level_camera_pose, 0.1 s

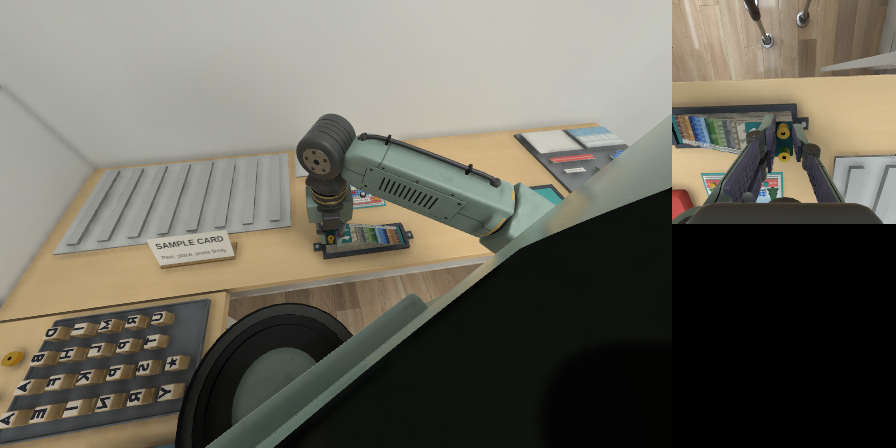R -13 448 273, 0 100 0, -99 0 -11, 20. Base. Head -33 55. Camera 1324, 0 82 57, 100 0 0
R497612318500600500401500489020 B500500500 E500500

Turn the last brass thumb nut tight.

R497612318500600500400500490020
